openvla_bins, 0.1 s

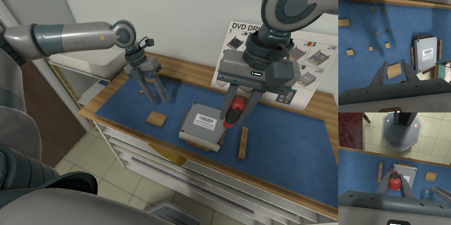R 167 10 397, 1 64 77, -92 -29 25, 32. L -43 -56 606, 37 71 60, 84 3 -55, 50. Camera 509, 0 -64 -77

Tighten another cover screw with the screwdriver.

129 128 128 128 147 151 45 128 128 128 128 128 128 100
